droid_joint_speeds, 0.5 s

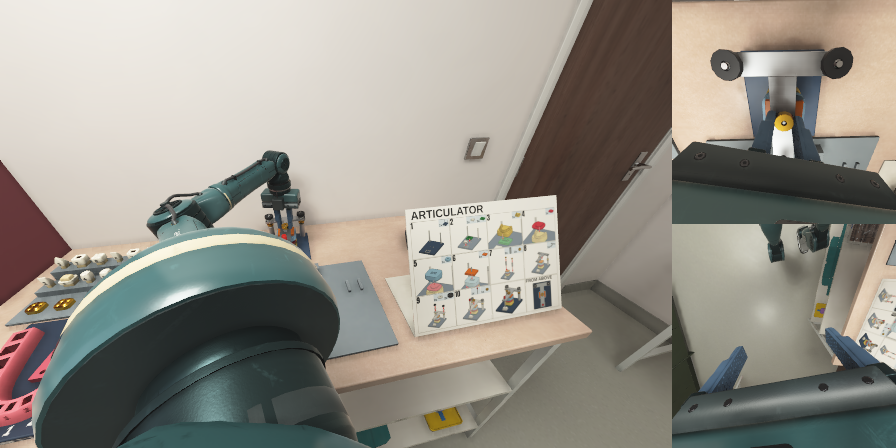R joints 137 36 -105 99 -51 98 -119, 389 -148 372, 0 0 -100, 0 100 0, 110. L joints -48 73 61 72 76 -98 -156, 244 707 112, 0 0 -100, 84 -55 0, 24. Torso joints 423. Base. Head 60 32. Camera 74 77 512, 42 73 -53, 86 -50 0

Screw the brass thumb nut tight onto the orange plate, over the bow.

[0.00, 0.00, 0.00, 0.00, 0.00, 0.00, 0.00, 0.00, 0.01, -0.01, 0.00, 0.01, -0.01, 0.00, 0.09, 0.64, 0.000, 0.000, 0.000, 0.000, 0.00, 0.00]
